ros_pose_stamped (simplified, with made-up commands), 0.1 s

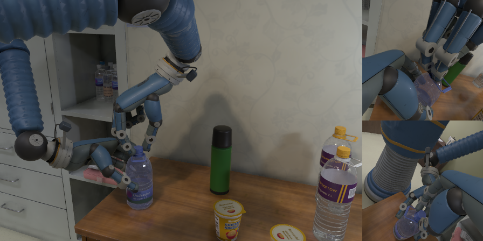R 652 -219 200, 0 0 -100, -72 70 0, 14, tips 18 53 197, 43 93 200, 11 92 200, -18 69 90. L 650 -215 95, 37 -73 -58, -89 -45 0, 71, tips 26 -26 198, 37 -122 200, 8 -123 200, -22 -116 193. Camera 74 -879 583, 72 61 -33, 65 -76 1
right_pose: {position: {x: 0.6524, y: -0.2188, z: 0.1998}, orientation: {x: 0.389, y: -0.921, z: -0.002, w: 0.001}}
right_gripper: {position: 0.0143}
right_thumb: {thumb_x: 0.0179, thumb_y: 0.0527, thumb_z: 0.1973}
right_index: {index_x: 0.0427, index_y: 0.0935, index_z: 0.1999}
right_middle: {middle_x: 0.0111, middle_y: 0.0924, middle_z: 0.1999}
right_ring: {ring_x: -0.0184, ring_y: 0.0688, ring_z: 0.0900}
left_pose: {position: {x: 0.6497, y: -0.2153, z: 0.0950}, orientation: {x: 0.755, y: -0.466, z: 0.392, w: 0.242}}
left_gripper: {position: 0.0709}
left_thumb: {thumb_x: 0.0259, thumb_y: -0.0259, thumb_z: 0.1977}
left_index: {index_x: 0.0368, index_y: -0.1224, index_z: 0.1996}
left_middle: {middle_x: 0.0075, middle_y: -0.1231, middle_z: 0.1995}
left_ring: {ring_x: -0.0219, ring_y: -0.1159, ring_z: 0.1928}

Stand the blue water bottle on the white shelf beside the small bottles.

right_pose: {position: {x: 0.6523, y: -0.2193, z: 0.1996}, orientation: {x: 0.386, y: -0.923, z: -0.001, w: 0.000}}
right_gripper: {position: 0.0191}
right_thumb: {thumb_x: 0.0197, thumb_y: 0.0498, thumb_z: 0.1973}
right_index: {index_x: 0.0427, index_y: 0.0970, index_z: 0.1999}
right_middle: {middle_x: 0.0111, middle_y: 0.0959, middle_z: 0.1999}
right_ring: {ring_x: -0.0184, ring_y: 0.0685, ring_z: 0.0902}
left_pose: {position: {x: 0.6498, y: -0.2155, z: 0.0949}, orientation: {x: 0.757, y: -0.462, z: 0.394, w: 0.242}}
left_gripper: {position: 0.0559}
left_thumb: {thumb_x: 0.0272, thumb_y: -0.0481, thumb_z: 0.1946}
left_index: {index_x: 0.0368, index_y: -0.1116, index_z: 0.1976}
left_middle: {middle_x: 0.0077, middle_y: -0.1142, middle_z: 0.1979}
left_ring: {ring_x: -0.0218, ring_y: -0.1139, ring_z: 0.1925}
